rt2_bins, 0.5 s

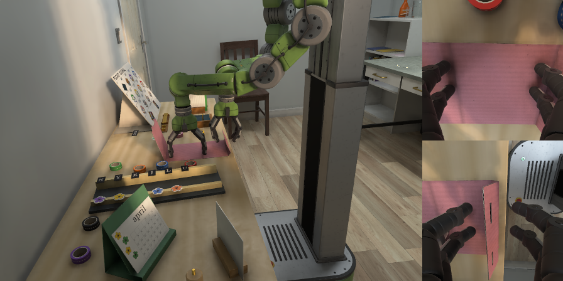R 283 -28 35, 7 0 -100, -100 -1 -7, 50, tips 19 -33 147, 18 33 147, -18 32 147, -18 -33 147. L 434 26 15, 0 0 -100, 100 0 0, 108, tips 18 62 147, 18 -62 147, -18 -62 147, -18 62 147. Base. Camera 386 1067 503, -4 -92 -40, -100 7 -7

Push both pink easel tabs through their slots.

0 130 129 149 127 99 128 204 128 137 128 128 118 128 128 117 128 128 139 128 128 128 128 128 128 128 67 128 128 128 128 128 128 128 128 128 128 128 128 128 128 128
